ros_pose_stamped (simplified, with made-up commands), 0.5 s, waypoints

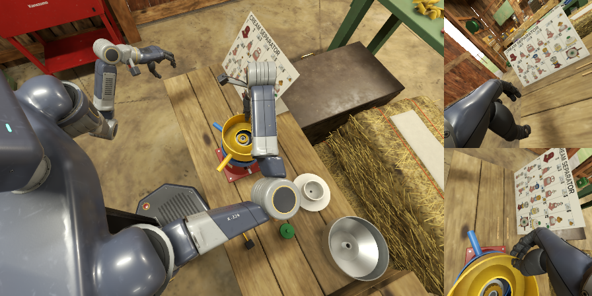R 537 0 240, -28 -25 -93, 70 60 -38, 0, tips 15 40 124, 24 54 126, 6 54 125, -10 42 56, -22 41 51. L 423 398 217, 26 0 -96, -96 0 -26, 60, tips 15 -9 124, 23 -84 126, 7 -84 125, -10 -40 66, -21 -39 59. Base. Camera 229 -263 864, 23 32 -92, 80 -60 -1
right_pose: {position: {x: 0.5365, y: 0.0002, z: 0.2402}, orientation: {x: -0.409, y: -0.892, z: 0.176, w: 0.078}}
right_gripper: {position: 0.0000}
right_thumb: {thumb_x: 0.0145, thumb_y: 0.0403, thumb_z: 0.1241}
right_index: {index_x: 0.0245, index_y: 0.0539, index_z: 0.1257}
right_middle: {middle_x: 0.0058, middle_y: 0.0543, middle_z: 0.1247}
right_ring: {ring_x: -0.0104, ring_y: 0.0421, ring_z: 0.0563}
right_little: {little_x: -0.0218, little_y: 0.0413, little_z: 0.0513}
left_pose: {position: {x: 0.4226, y: 0.3984, z: 0.2172}, orientation: {x: -0.703, y: 0.699, z: -0.094, w: 0.094}}
left_gripper: {position: 0.0601}
left_thumb: {thumb_x: 0.0149, thumb_y: -0.0091, thumb_z: 0.1244}
left_index: {index_x: 0.0235, index_y: -0.0845, index_z: 0.1256}
left_middle: {middle_x: 0.0065, middle_y: -0.0840, middle_z: 0.1253}
left_ring: {ring_x: -0.0100, ring_y: -0.0403, ring_z: 0.0661}
left_little: {little_x: -0.0211, little_y: -0.0393, little_z: 0.0592}
base: {forward: 0.0000, left: 0.0000, turn_left: 0.000}

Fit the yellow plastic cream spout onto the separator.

right_pose: {position: {x: 0.5327, y: 0.0017, z: 0.2244}, orientation: {x: -0.409, y: -0.894, z: 0.168, w: 0.078}}
right_thumb: {thumb_x: 0.0166, thumb_y: 0.0549, thumb_z: 0.1188}
right_index: {index_x: 0.0221, index_y: 0.0460, index_z: 0.1226}
right_middle: {middle_x: 0.0058, middle_y: 0.0486, middle_z: 0.1222}
right_ring: {ring_x: -0.0102, ring_y: 0.0419, ring_z: 0.0562}
right_little: {little_x: -0.0210, little_y: 0.0405, little_z: 0.0520}
left_pose: {position: {x: 0.4224, y: 0.3984, z: 0.2173}, orientation: {x: -0.702, y: 0.699, z: -0.094, w: 0.094}}
left_gripper: {position: 0.0605}
left_thumb: {thumb_x: 0.0150, thumb_y: -0.0092, thumb_z: 0.1244}
left_index: {index_x: 0.0235, index_y: -0.0846, index_z: 0.1256}
left_middle: {middle_x: 0.0065, middle_y: -0.0842, middle_z: 0.1254}
left_ring: {ring_x: -0.0101, ring_y: -0.0403, ring_z: 0.0662}
left_little: {little_x: -0.0215, little_y: -0.0393, little_z: 0.0585}
